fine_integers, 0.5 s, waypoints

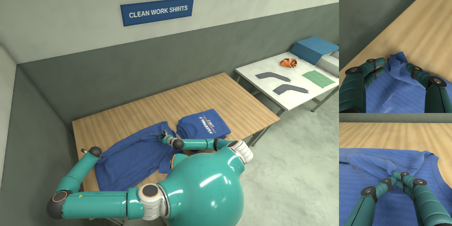R 478 -25 37, 79 16 -59, 20 -98 0, 0, tips 0 -6 146, 12 2 147, -12 6 147. L 501 452 74, 41 21 -89, 61 -78 10, 46, tips 0 32 146, 12 -31 147, -12 -31 147. Base. Camera -116 265 1099, 55 -34 -76, -48 -88 4
47835,-2509,3708,-27033,-2716,-13811,0,0,-553,14603,1152,168,14676,-1151,558,14742,50134,45231,7450,-28188,-10118,-7261,4561,0,3197,14586,1151,-3062,14683,-1152,-3085,14670,0,0,0

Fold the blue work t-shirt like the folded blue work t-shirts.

47761,-2471,3686,-27029,-2710,-13813,0,0,2325,12718,1151,-2089,13357,-1151,-1823,13450,50757,45121,8050,-27006,-14723,-5085,4534,0,3224,14608,1151,-3030,14672,-1152,-3157,14669,24,5,-4
